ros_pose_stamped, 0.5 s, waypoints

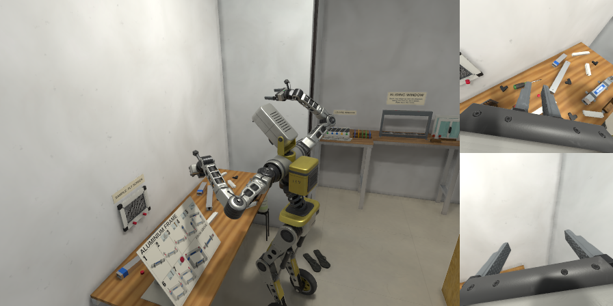R 355 -364 679, 99 -9 -7, -7 -96 26, 110. L 413 374 359, 72 -26 -64, -43 -89 -13, 22. Base. Camera -634 1313 1061, 59 -71 -39, -78 -62 -6
right_pose: {position: {x: 0.3547, y: -0.3640, z: 0.6789}, orientation: {x: 0.728, y: 0.064, z: 0.672, w: 0.120}}
right_gripper: {position: 0.1100}
left_pose: {position: {x: 0.4133, y: 0.3738, z: 0.3592}, orientation: {x: 0.877, y: -0.229, z: 0.421, w: 0.038}}
left_gripper: {position: 0.0215}
base: {forward: 0.0000, left: 0.0000, turn_left: 0.000}

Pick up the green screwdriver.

right_pose: {position: {x: 0.3545, y: -0.3643, z: 0.6790}, orientation: {x: 0.729, y: 0.064, z: 0.671, w: 0.120}}
left_pose: {position: {x: 0.4136, y: 0.3738, z: 0.3594}, orientation: {x: 0.877, y: -0.229, z: 0.421, w: 0.038}}
base: {forward: 0.0116, left: -0.0017, turn_left: -0.224}
